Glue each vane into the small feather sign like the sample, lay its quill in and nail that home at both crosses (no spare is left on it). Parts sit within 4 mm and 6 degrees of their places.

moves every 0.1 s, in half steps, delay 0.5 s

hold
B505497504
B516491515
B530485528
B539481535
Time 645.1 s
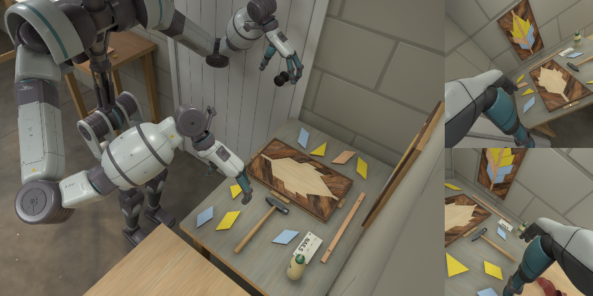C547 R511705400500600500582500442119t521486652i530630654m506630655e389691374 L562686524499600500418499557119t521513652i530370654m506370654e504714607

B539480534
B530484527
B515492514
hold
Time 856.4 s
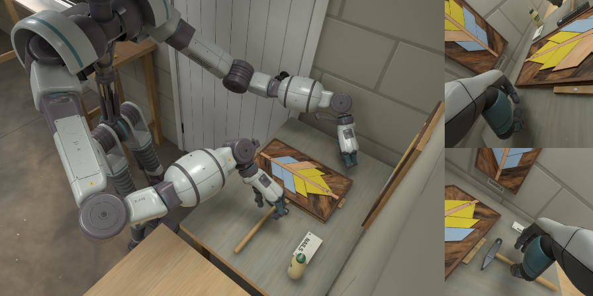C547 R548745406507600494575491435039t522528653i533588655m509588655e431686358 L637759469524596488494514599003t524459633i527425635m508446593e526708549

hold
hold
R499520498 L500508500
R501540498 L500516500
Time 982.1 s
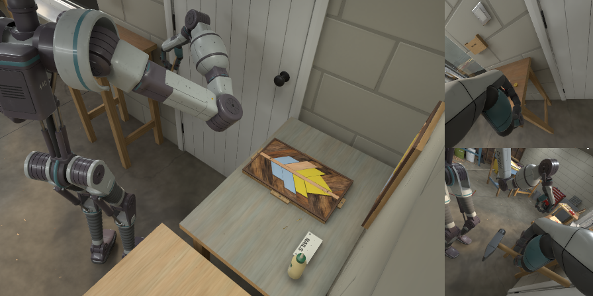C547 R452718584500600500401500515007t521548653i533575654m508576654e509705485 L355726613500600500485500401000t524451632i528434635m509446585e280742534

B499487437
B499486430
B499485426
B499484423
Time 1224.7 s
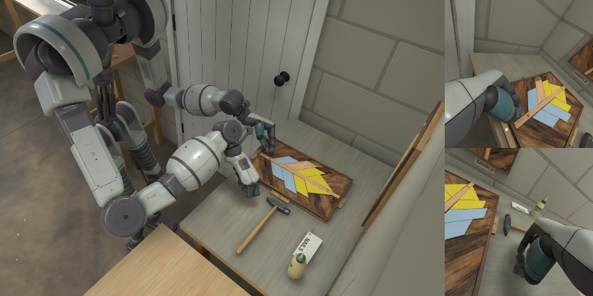C547 R532754430503600493553493415000t524543634i527573636m509554593e433713377 L558753484523559422414475456000t521450653i525433655m509446590e432752576

R501502502496464501500
R501504504496464501500
R499504502496466501500e483472472
R499504504496466501500
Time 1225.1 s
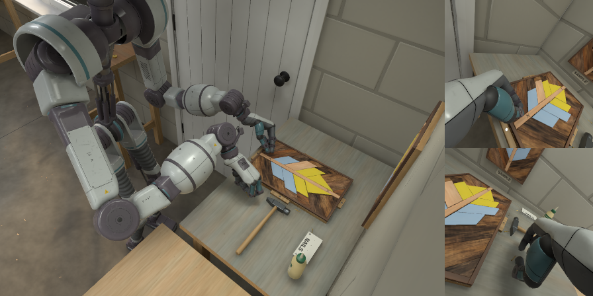C547 R532755431504599490572490432007t524539634i526578636m509554593e430708370 L558753484523559422414475456000t521450653i525433655m509446590e432752576

R502502501496464499500
R501506504496464501500
R501502502496464501500
R501502502498464501500e486468473
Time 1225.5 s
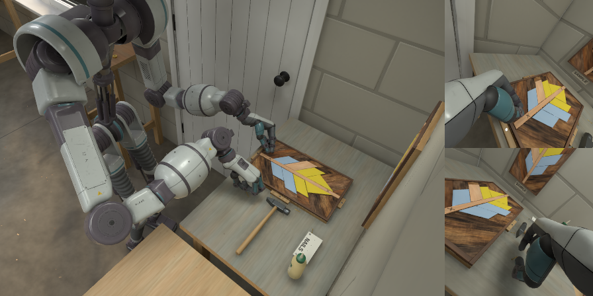C547 R533756432506599487588489454007t524539634i526578636m509554593e427703364 L558753484523559422414475456000t521450653i525433655m509446590e432752576

R498504501498466501500
R500504500496466501500
R501504502496466501500
R501504502496466501500
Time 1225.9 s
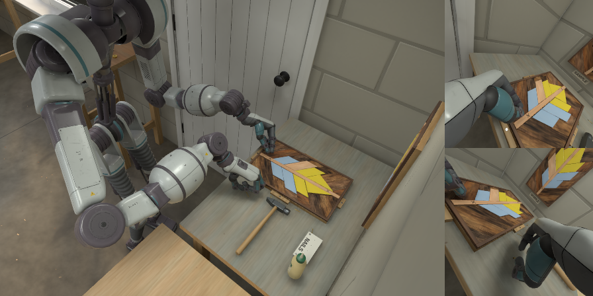C547 R533757432509598485597488479007t524539634i526578636m509554593e424698359 L558753484523559422414475456000t521450653i525433655m509446590e432752576

R501504502498474501500e495472485
R500506500500484500500
R500510500500492500500
R501518502500496500500
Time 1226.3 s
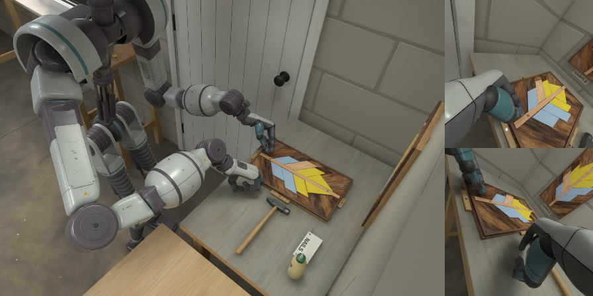C547 R533757433512598484599489505007t524539634i526578636m509554593e422692355 L558753484523559422414475456000t521450653i525433655m509446590e432752576

R502514501
hold
hold
hold
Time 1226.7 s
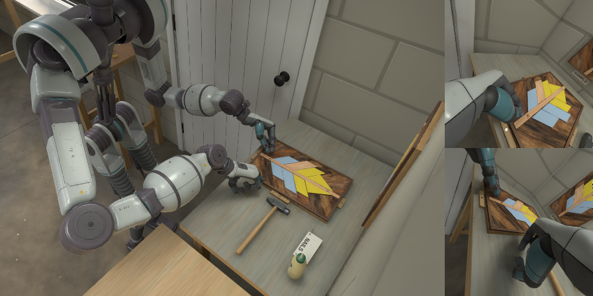C547 R533759433515598484597489522007t524539634i526578636m509554593e421688353 L558753484523559422414475456000t521450653i525433655m509446590e432752576

R498504501
R498508501
hold
Rt501499500
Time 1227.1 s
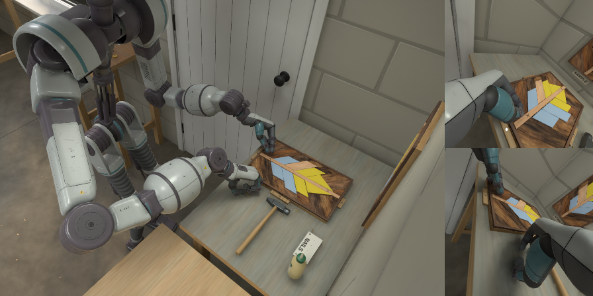C547 R534761433515598484597489523007t524539634i526578636m509554593e421689353 L558753484523559422414475456000t521450653i525433655m509446590e432752576

hold
hold
Rt501501501i500498500
Rt500504501i500494500
R500504500
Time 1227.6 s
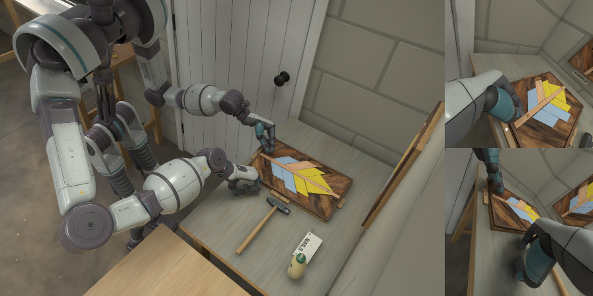C547 R533762433515598485597489523007t524539633i526578636m509554593e421689353 L557753484523559422414475456000t521450653i525433655m509446590e432752576

Rt501504500i501494499
Ri501494500
Rt501503500
Ri500495500
Rt500504500i500496500
Rt499504500
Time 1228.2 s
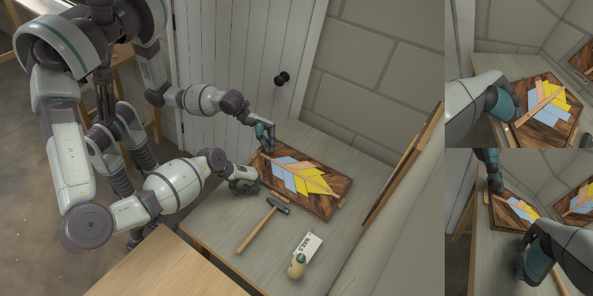C547 R533761433515598485597489523001t524542633i527573636m509554593e421689353 L557753484523559422414475456000t521450653i525433655m509446590e432752576

Rt500504500
Rt500499500i500500501
Rt500501499i500498499m500500499
Rt501503498i501496498m500499496
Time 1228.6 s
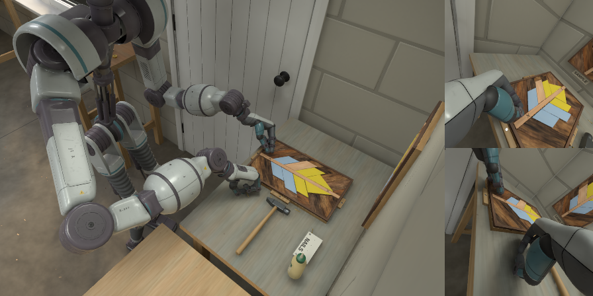C547 R534761433515598485597489523000t525545633i528567635m509554593e421689353 L558753484523559422414475456000t521450653i525433655m509446590e432752576

hold
Rm500500496
Rm500500496
Ri500497499m500500496
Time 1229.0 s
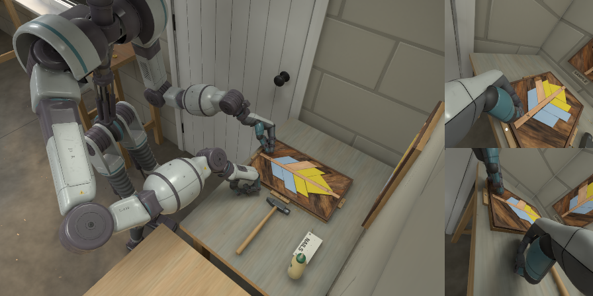C547 R534761433515598485597489523000t524547633i528566635m509554593e421689353 L557753484523559422414475456000t521450653i525433655m509446590e432752576

Rm500500496
hold
Rm500501497
R500500500
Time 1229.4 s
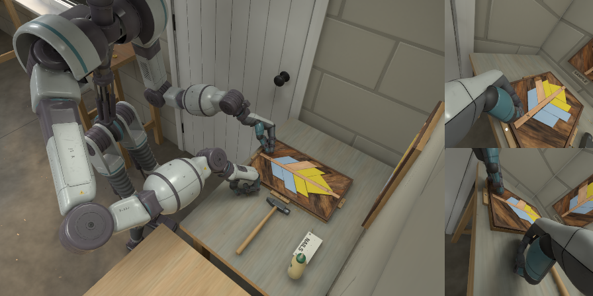C547 R534762433515598485597489523000t524547633i528566635m509554588e421689353 L558753484523559422414475456000t521450653i525433655m509446590e432752576

R500496500
R500492500
R499486498
R500482500
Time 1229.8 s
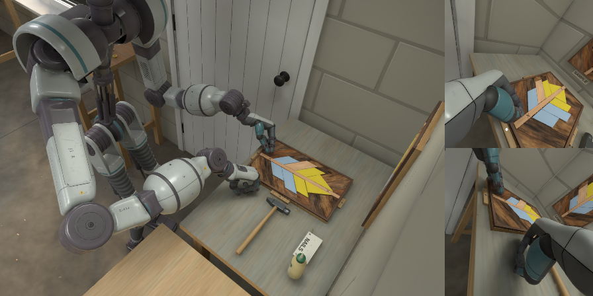C547 R533762433515598485597489523000t524547633i528566635m509554583e421689353 L558753484523559422414475456000t521450653i525433655m509446590e432752576

R500478500
R500474500
R500472500
R500482500e507486494
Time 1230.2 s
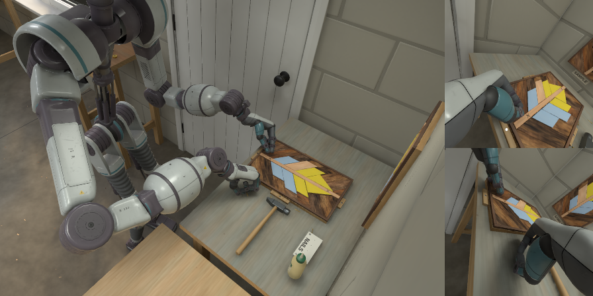C547 R533760433515598485597489523000t524547633i528565635m509555582e421689353 L558753484523559422414475456000t521450653i525433655m509446590e432752576

R500494500
hold
hold
R504496507509500502500
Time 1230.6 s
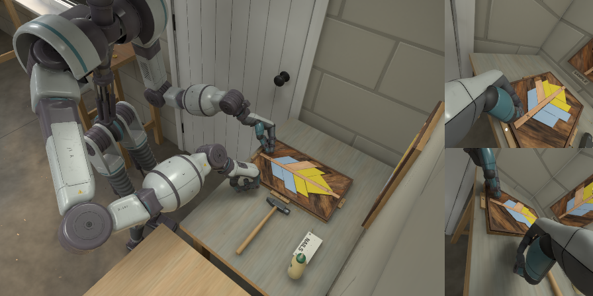C547 R533755433515598484597489523000t524547633i528565635m509555582e421687352 L558753484523559422414475456000t521450653i525433655m509446590e432752576

R509492516520502503500t500502499
R513488521528502504500m500500501
R514486527535502504500i501498499m500500502
R516484526537502504500i500498499m500500503
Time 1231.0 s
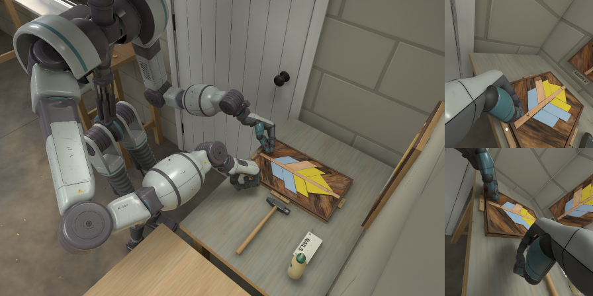C547 R533753433515598484597489523000t524547633i528565635m509555582e422685351 L558753484523559422414475456000t521450653i525433655m509446590e432752576

R516486526537502504500m500500503
R518484526537502504500t500501499
R517486528535502504500m500500502
R517486528535502504500i500499499e504498501
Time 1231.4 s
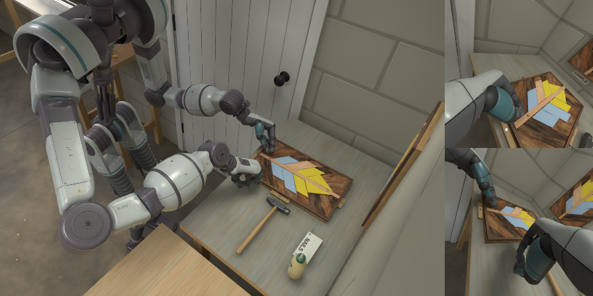C547 R535752438512599499597488520000t524547633i528565635m509554582e421685351 L558753484523559422414475456000t521450653i525433655m509446590e432752576

R517486528537502504500
R517486528537502504500m500500501
R515490529537502506500
R515488529537502504500
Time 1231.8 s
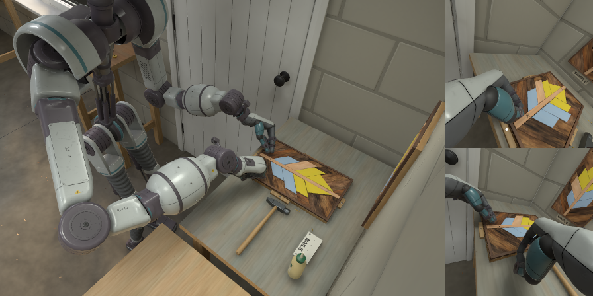C547 R539748445509596525598487515000t524547633i528565635m509554585e421686351 L558753484523559422414475456000t521450653i525433655m509446590e432752576

R516488526537504504500
R515490529535502504500
R515490529535502504500
R517488528537502504500
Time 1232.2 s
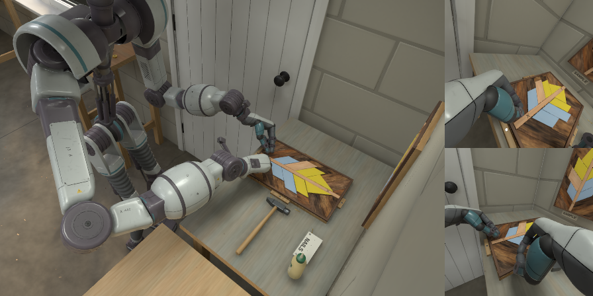C547 R542745452506587550599487511000t524547633i528565635m509554587e423686352 L558753484523559422414475456000t521450653i525433655m509446590e432752576

R517490530537504504500
R515490531535504504500
R513492530535502504500e487572539
R511492524528502504500e487566539
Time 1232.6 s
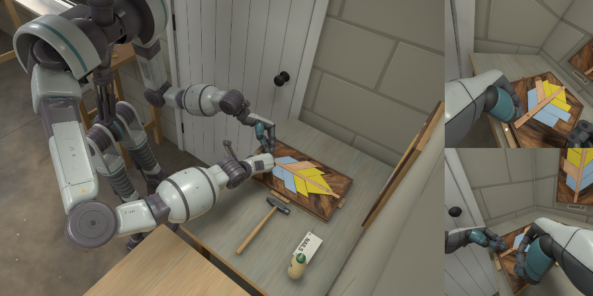C547 R545742459504571570599489506000t524547633i528565635m509554587e426688354 L558753484523559422414475456000t521450653i525433655m509446590e432752576

R509494516521502502500e487554533
R505496509e491530519
hold
hold
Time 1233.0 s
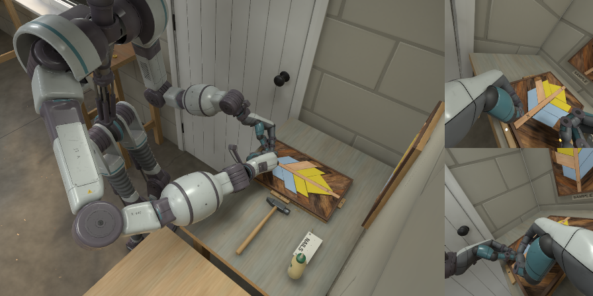C547 R548738467503551586600491502000t524547633i528565635m509554587e425698360 L558753484523559422414475456000t521450653i525433655m509446590e432752576

hold
hold
Rt500501500m500500501
R509508503499500504500
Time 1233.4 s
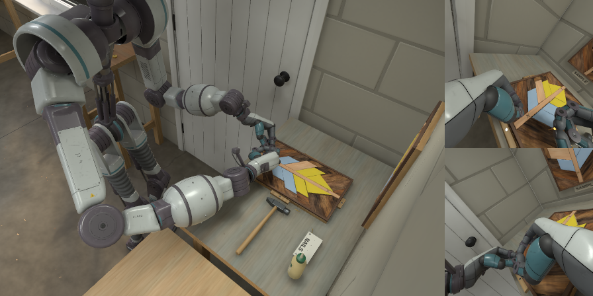C547 R550737470503540592600493500000t524547633i528565635m509554587e424705364 L558753484523559422414475456000t521450653i525433655m509446590e432752576

R528522510497502511500
R542530517494502516500i500499500
R544536516493502519500
R535534513494502516500
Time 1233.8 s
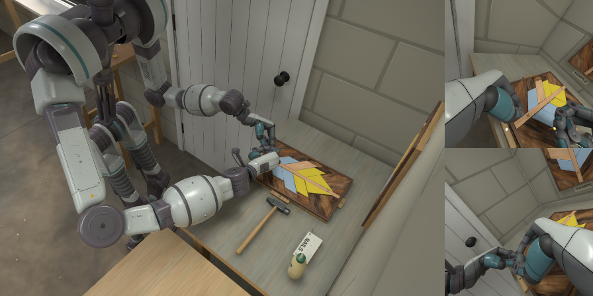C547 R550737470503540592600492500000t524547633i528565635m509554587e423705364 L558753484523559422414475456000t521450653i525433655m509446590e432752576

R519528509
R506522507
R500524506
R500516506
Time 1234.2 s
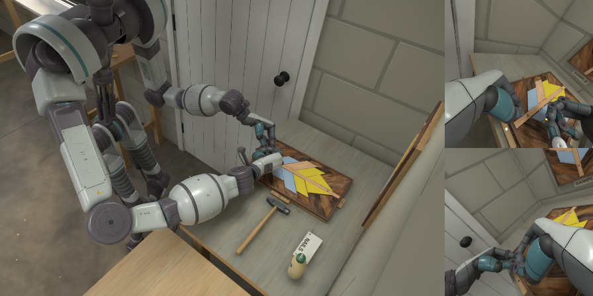C547 R556742472500542591600501499000t524547633i528565635m509554588e434700366 L558753484523559423414475456000t521450653i525433655m509446590e432752576

R501508504
R502502499
hold
hold
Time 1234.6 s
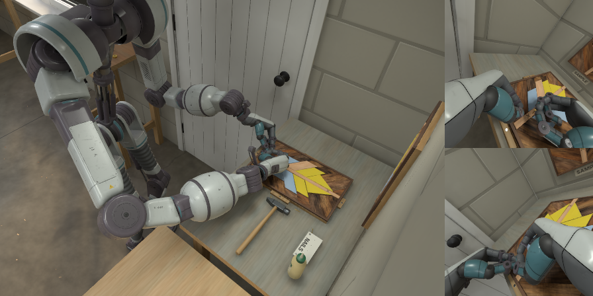C547 R560748474498543590600507498000t524547633i528565635m509554588e438702369 L557753484523559422414475456000t521450653i525433655m509446590e432752576

R499502498 L498502488e507500502
R499504498 L498504480e513500502
R497508497 L499506477e518498505
R497506497 L501506481e517498508
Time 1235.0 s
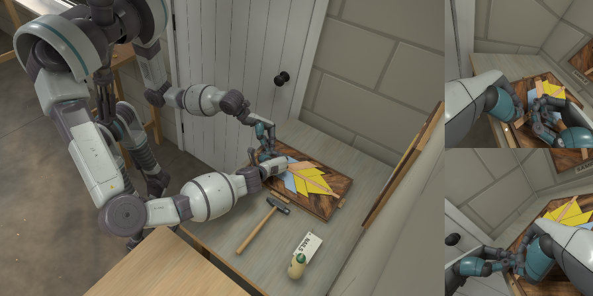C547 R560750475499544590600507498000t524547633i528565635m509554588e438702370 L558753484523559422414475456000t521450653i525433655m509446590e432752576

Le511498507
R500502500 L499504496
hold
hold
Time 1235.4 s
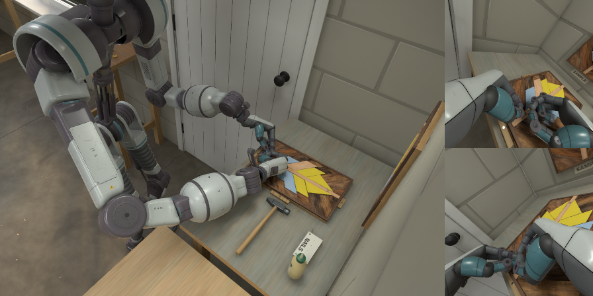C547 R559750475499544590600507498000t524547633i528565635m509554588e437703370 L557753481523559422414475456000t521450653i525433655m509446590e434752577

R500502500 L495504497501500489500
L493504496503500480500t499499500
L492506494503500480500
L493506492502500485500
hold
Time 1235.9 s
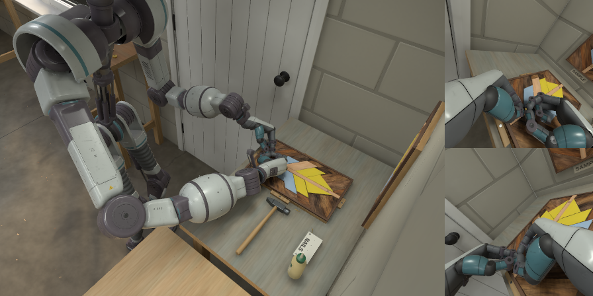C547 R559751474499544590600507498000t524547633i528565635m509554588e437703370 L557753479523559422414475456000t522450653i525433655m509446590e436751578

L498508494501500498500
Li500503500
hold
L499506496t498501499
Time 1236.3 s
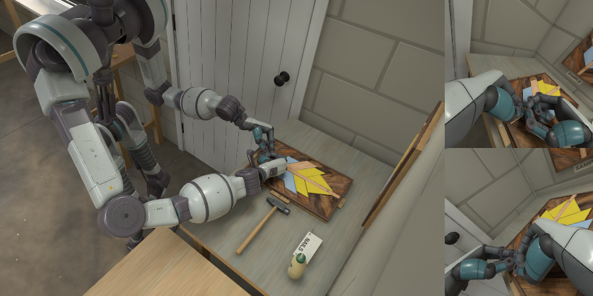C547 R559751474499544590600506498000t524547633i528565635m509554588e437703370 L557753479530557423412486455000t523449653i525433656m509446590e430751577

L499504498i501503499
L501502498
hold
Li500502500
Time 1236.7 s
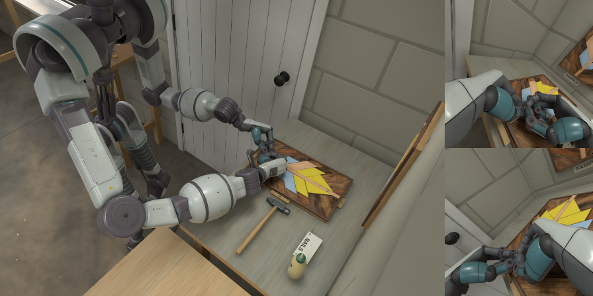C547 R559751474499544590600506498000t524547633i528565635m509554588e437703370 L556753479531556423411488455000t523448653i525432656m509446590e429752577

hold
hold
hold
R501502502
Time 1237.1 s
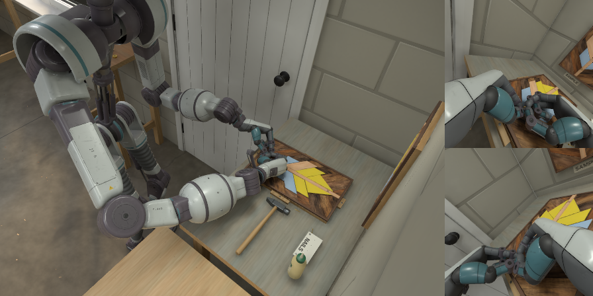C547 R559751474499544590600507498000t524547633i528565635m509554588e437703370 L557753478531556423411488455000t522450652i525433656m509446590e429752577

hold
hold
hold
Rt500499500i500501500
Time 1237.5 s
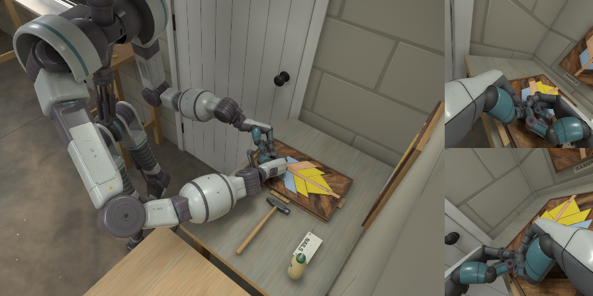C547 R559751474499544590600506498000t524547633i528565635m509554588e437703370 L557753478531556423411488455000t522450652i525433656m509446590e429752577

hold
Rt500498500i500502500
R501500502
Rt500495501i499503500 Lt499499501i500501500
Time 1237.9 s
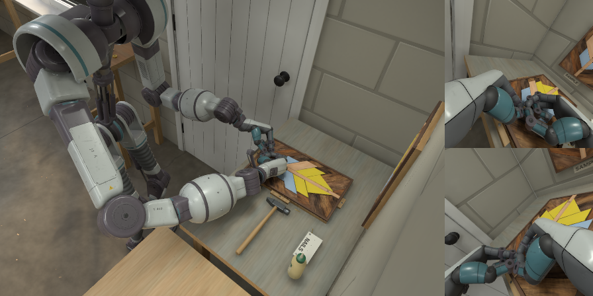C547 R559751474499544590600506498000t524547633i528565635m509554588e437703370 L557753478531556423411488455000t522450652i525433656m509446590e429752577

Rt500491501i499508500m500500502
Rt500490501m500500503
Rt500492501
Rt500494501m500500503 Lt499500500m500500501
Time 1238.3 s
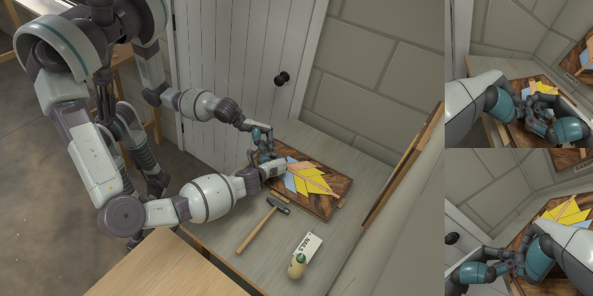C547 R559751474499544590600507498000t524546632i528567635m509554588e437703370 L556753478531556423411488455000t522449652i525434655m509446590e429752577

Ri500501500 Lt499500500
hold
Rt500499501 Li500501500m500500501
Rt500500501
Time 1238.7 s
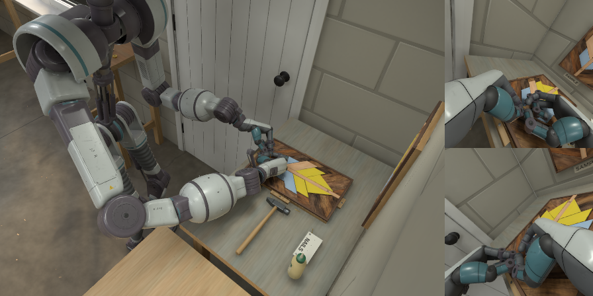C547 R559751475499544590600506498006t524538632i527575635m509554590e437703370 L556753478531556423411488455000t522448653i525436655m509446590e429752577

Rt500501501
Rt500502501 Lt499499500i500502499
hold
R501500496t500502501 Lm500500499
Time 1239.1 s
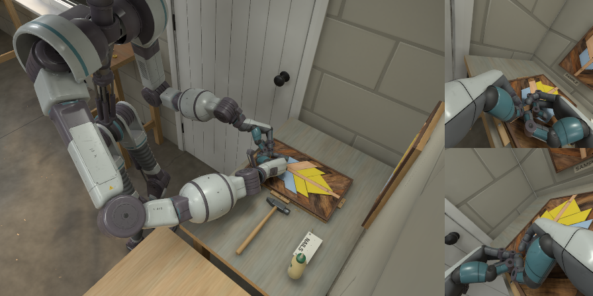C547 R559751474499544590600507498009t524535633i527576635m509554592e437703370 L556753478531556423411488455000t522448653i525436655m508446592e429752577

R502494487t500502501
R502484472t500502500e495484485
R501476462t500502499e492480479
R500474458t500502499e486484481
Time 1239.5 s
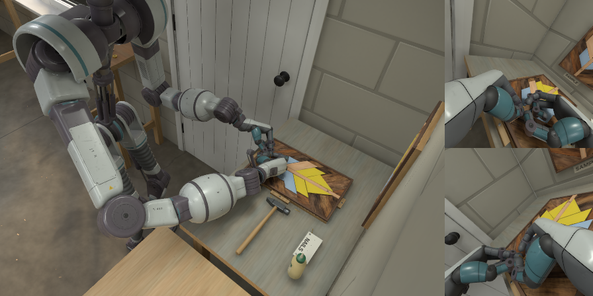C547 R559751474499544590600507498008t524537634i527576635m509554592e437703370 L556753478531556423411488455000t522447653i525435655m508446592e429752577

R499480463t500502499e487490485
R502486479e493494492
Re498500499
hold
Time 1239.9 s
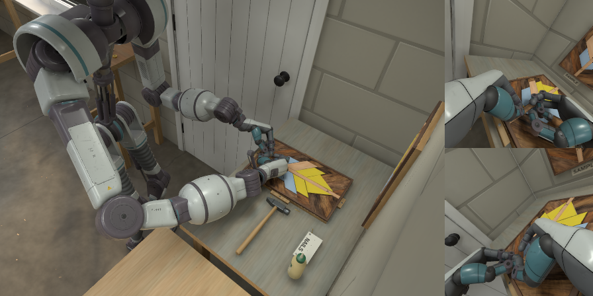C547 R559748469499544590600506498006t524539634i527576635m509554592e435701367 L557753478531556423411488455000t523448653i525433655m508446591e429752577

R500500500
Lt499499499
hold
Lm500500499
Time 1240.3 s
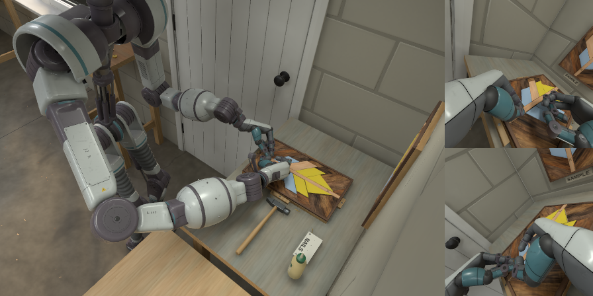C547 R559745464499544590600506498004t524540633i527576635m509554592e434699365 L556753478531556423411488455000t523449653i525432656m508446591e429752577

Rt500499502i499502503m500500502
Rt500489512i499514514m499502517
Rt500474519i500535519m498516541 Li501503500
Rt500457516i505545513m499553555
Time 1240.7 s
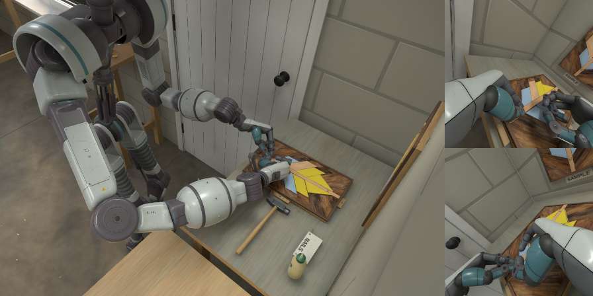C547 R559745464499544590600506498004t524541633i527576635m509554592e434699365 L556753478531556423411488455000t523449653i525433656m508446591e429752577

Rt500459507i507532504m501564541
Rt498473500i507514500m502555517 Li500503499
Rt497489498i504507499m502529502
Rt498497499m501513500
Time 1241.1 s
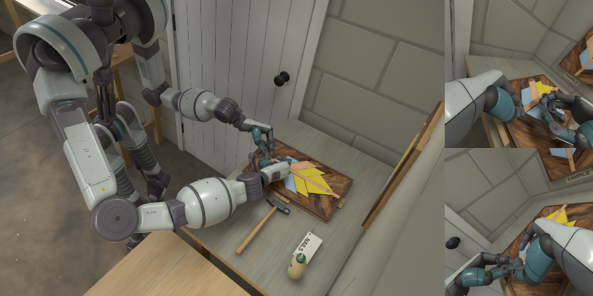C547 R559745465499544590600506498026t524528646i525593651m508556614e434699365 L556753478531556423411488455000t523449653i525433656m509446590e429752577

hold
Rt500501500i500499500m500501500 Lt499499499
R498492492496502501500t500505501i500497500m500496499 Li501502499
R497482484490504503500t500508501i500494500m500492500
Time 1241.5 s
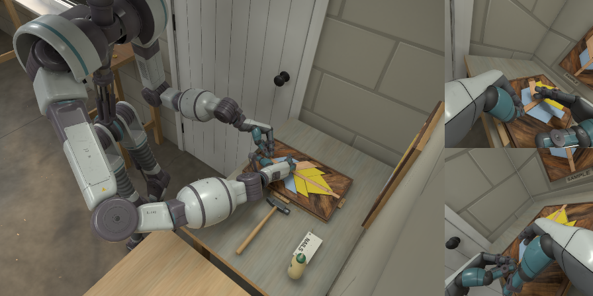C547 R559745465499544590600506498119t523487652i533627655m509626655e434699365 L557753478531556423411488455000t523450653i525433656m509446590e429752577

R496476472483508505500t499509501i500494499m500490500e514418456 Lt498499500i500502500
R491486463477512507500t499510500i500494498m500489500e512408455
R489490457475514507500t500510500i500494499m500489500e505416459 L498502501
R487490456475514507500t500511500i500492500m500489500e495438468
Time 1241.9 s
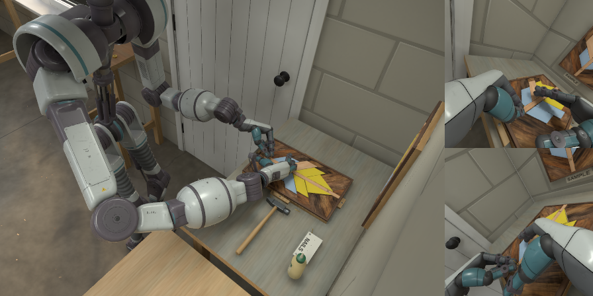C547 R559745464499545590600507498117t522489652i533623656m509629655e434698364 L556753478531556423411488455000t523450653i525433655m509446590e429752577

R488490453473514508500t500511500i500491500m500490500e483468478
R491490448471516507500t500511500i500490500m500490500e476486482
R490494445469518507500t500510500i500490500m500489500
R488496439469518507500t500510500i500489500m500489500
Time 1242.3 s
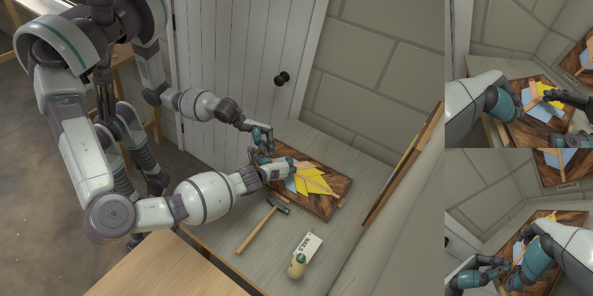C547 R558741456504557582599510488093t521502653i533615655m509615654e436680355 L556753478531556423411488455000t523450653i525433656m509446590e429752577

R487496435469516509500t500509500i500489500m500489500
R488502437469516509500t500509500i500489500m500495500
R490504445469516509500t500507500i500495500m500495500e500482494
R491506455467516510500t500502500i500496500m500496500e512482498
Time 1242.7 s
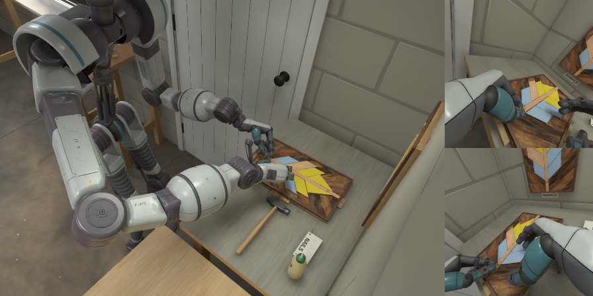C547 R556740445510573567596511474067t521515653i533603655m509602655e431676351 L556753478531556423411488455000t523450653i525433656m509446590e429752577

R492504461467516510500t500499500i500499500m500499500e520486503
R491508463467516510500t500505499i500495499m500497499e523492506
R493508462469516509500t500501500i500499500m500499500e525492507
R494506460469518509500t500503500i500499500m500498500e528490510
